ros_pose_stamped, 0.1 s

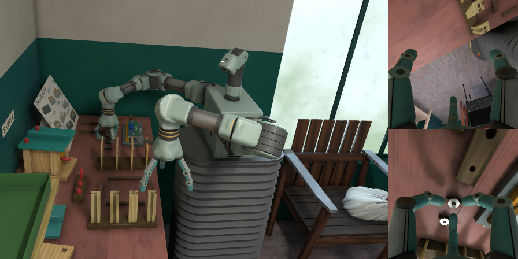R 522 -329 19, 0 0 -100, -99 16 0, 37, tips 0 -27 133, 23 13 133, -23 13 133. L 339 419 288, 0 0 -100, 0 -100 0, 142, tips 0 82 147, 71 -41 147, -71 -41 147. Base. Camera 493 1381 946, -21 -87 -44, -98 18 10
right_pose: {position: {x: 0.5217, y: -0.3289, z: 0.0185}, orientation: {x: 0.648, y: -0.761, z: 0.002, w: 0.002}}
right_gripper: {position: 0.0373}
right_thumb: {thumb_x: 0.0000, thumb_y: -0.0269, thumb_z: 0.1325}
right_index: {index_x: 0.0229, index_y: 0.0132, index_z: 0.1326}
right_middle: {middle_x: -0.0231, middle_y: 0.0134, middle_z: 0.1326}
left_pose: {position: {x: 0.3394, y: 0.4195, z: 0.2882}, orientation: {x: 1.000, y: 0.000, z: -0.001, w: 0.001}}
left_gripper: {position: 0.1421}
left_thumb: {thumb_x: 0.0000, thumb_y: 0.0820, thumb_z: 0.1466}
left_index: {index_x: 0.0711, index_y: -0.0411, index_z: 0.1465}
left_middle: {middle_x: -0.0711, middle_y: -0.0411, middle_z: 0.1465}
base: {forward: 0.0000, left: 0.0000, turn_left: 0.000}

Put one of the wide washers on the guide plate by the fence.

right_pose: {position: {x: 0.5217, y: -0.3284, z: 0.0135}, orientation: {x: 0.648, y: -0.761, z: 0.002, w: 0.002}}
right_gripper: {position: 0.0278}
right_thumb: {thumb_x: 0.0000, thumb_y: -0.0220, thumb_z: 0.1325}
right_index: {index_x: 0.0190, index_y: 0.0112, index_z: 0.1326}
right_middle: {middle_x: -0.0191, middle_y: 0.0104, middle_z: 0.1326}
left_pose: {position: {x: 0.3394, y: 0.4194, z: 0.2882}, orientation: {x: 1.000, y: 0.000, z: -0.001, w: 0.001}}
